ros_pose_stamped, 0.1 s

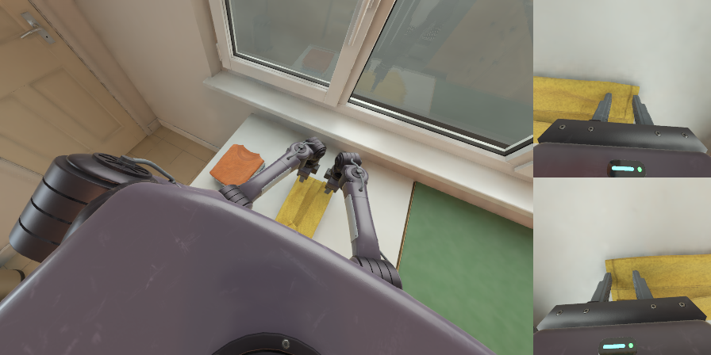R 539 -46 35, 0 0 -100, -100 0 0, 37. L 536 76 34, 0 0 -100, 100 -1 0, 37. Base. Camera 112 32 761, 40 23 -88, 49 -87 0
right_pose: {position: {x: 0.5393, y: -0.0458, z: 0.0348}, orientation: {x: 0.706, y: -0.708, z: 0.001, w: 0.002}}
right_gripper: {position: 0.0373}
left_pose: {position: {x: 0.5364, y: 0.0765, z: 0.0338}, orientation: {x: -0.709, y: -0.705, z: 0.002, w: 0.001}}
left_gripper: {position: 0.0367}
base: {forward: 0.0000, left: 0.0000, turn_left: 0.000}

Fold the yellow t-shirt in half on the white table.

right_pose: {position: {x: 0.5382, y: -0.0481, z: 0.0257}, orientation: {x: 0.706, y: -0.708, z: 0.001, w: 0.002}}
left_pose: {position: {x: 0.5358, y: 0.0762, z: 0.0259}, orientation: {x: -0.709, y: -0.705, z: 0.000, w: 0.000}}
base: {forward: 0.0001, left: 0.0001, turn_left: 0.000}
